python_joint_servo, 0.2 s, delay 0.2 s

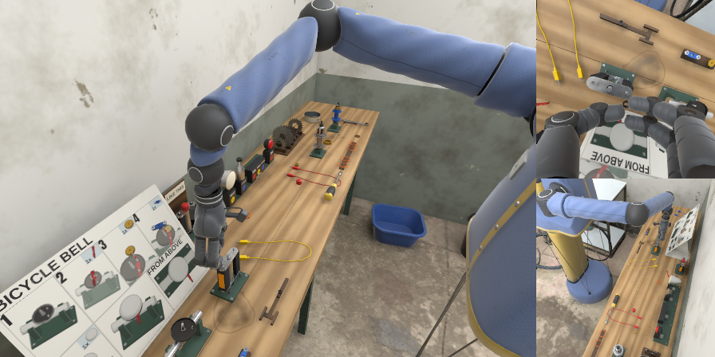R joints 102 3 -111 94 -69 11 71, 708 171 137, 0 1 -100, -34 94 1, 1, tips 0 -13 159, 15 12 161, -15 9 159. Torso joints 781. Base. Camera 333 610 736, 39 -75 -54, -88 -47 2
arm.servo_j([1.779, 0.051, -1.937, 1.634, -1.198, 0.183, 1.236])
arm.gripper.move(0.001)
arm.move_thumb(0.000, -0.013, 0.159)
arm.move_index(0.015, 0.012, 0.161)
arm.move_middle(-0.015, 0.009, 0.159)
torso.move(0.781)
base.move(0.000, 0.000, 0.000)

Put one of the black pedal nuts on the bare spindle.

arm.servo_j([1.839, 0.034, -1.991, 1.660, -1.133, 0.234, 0.765])
arm.gripper.move(0.000)
arm.move_thumb(0.000, -0.010, 0.158)
arm.move_index(0.015, 0.009, 0.159)
torso.move(0.780)
